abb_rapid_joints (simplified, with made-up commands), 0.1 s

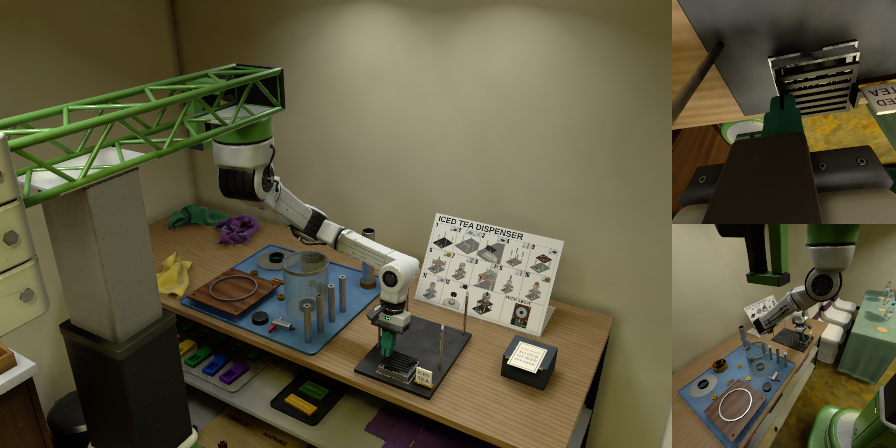R joints -11 51 106 97 -59 -82 -93, 510 -298 71, -18 1 -98, -1 -100 -1, 3. Torso joints 611. Base. Camera -685 -869 1073, 77 47 -42, 51 -86 -2
MoveAbsJ [-11.3,51.0,106.5,97.3,-59.3,-81.9,-92.7], v10, fine, tool0;
g_MoveTo 2.9;
Set_torso [610.9];
Set_base [0.0,0.0,0.0];

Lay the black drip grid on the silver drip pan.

MoveAbsJ [-11.2,50.6,106.7,96.7,-58.9,-81.5,-92.4], v40, fine, tool0;
g_MoveTo 0.0;
